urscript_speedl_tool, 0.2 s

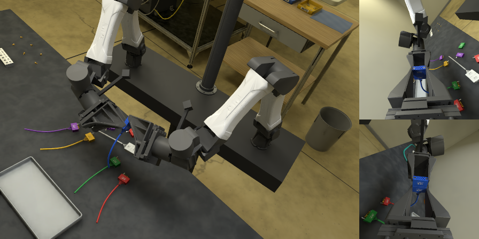R -26 658 609, 62 18 -76, -40 -77 -50, 31. L -1 640 616, -88 16 45, 41 75 51, 31. Camera 1659, 14 70 70, 98 -19 0

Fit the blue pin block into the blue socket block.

speedl(in_tool([0.002, 0.002, -0.001, -0.02, 0.01, -0.02]), a=5) # right
rq_move(87) # right
speedl(in_tool([0.000, 0.000, 0.000, 0.00, 0.00, 0.00]), a=5) # left
rq_move(166) # left
